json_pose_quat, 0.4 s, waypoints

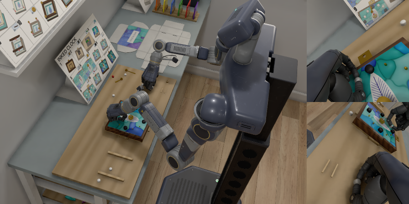R 422 -270 20, 0 0 -100, 9 100 0, 4, tips 17 32 107, 18 59 108, 7 44 74, -10 41 66, -21 39 60. L 507 28 52, 1 0 -100, -100 0 -1, 2, tips 18 -34 106, 18 -57 108, 7 -45 63, -10 -43 56, -22 -42 51. Base. Camera 95 982 1330, 16 -65 -74, -95 -30 6
{"right": {"position": [0.422, -0.270, 0.020], "rotation": [0.000, -0.044, -0.999, 0.001], "gripper": 0.004, "thumb": [0.017, 0.032, 0.107], "index": [0.018, 0.059, 0.108], "middle": [0.007, 0.044, 0.074], "ring": [-0.010, 0.041, 0.066], "little": [-0.021, 0.039, 0.060]}, "left": {"position": [0.507, 0.028, 0.052], "rotation": [0.003, -0.706, 0.709, -0.003], "gripper": 0.002, "thumb": [0.018, -0.034, 0.106], "index": [0.018, -0.057, 0.108], "middle": [0.007, -0.045, 0.063], "ring": [-0.010, -0.043, 0.056], "little": [-0.022, -0.042, 0.051]}, "base": [0.000, 0.000, 0.000]}

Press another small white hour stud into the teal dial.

{"right": {"position": [0.423, -0.270, 0.020], "rotation": [0.001, -0.044, -0.999, 0.001], "gripper": 0.000, "thumb": [0.018, 0.041, 0.102], "index": [0.020, 0.049, 0.102], "middle": [0.007, 0.044, 0.071], "ring": [-0.010, 0.041, 0.063], "little": [-0.020, 0.039, 0.057]}, "left": {"position": [0.506, 0.030, 0.042], "rotation": [0.001, -0.706, 0.708, 0.002], "gripper": 0.000, "thumb": [0.019, -0.047, 0.100], "index": [0.021, -0.044, 0.101], "ring": [-0.011, -0.043, 0.056], "little": [-0.021, -0.042, 0.051]}}
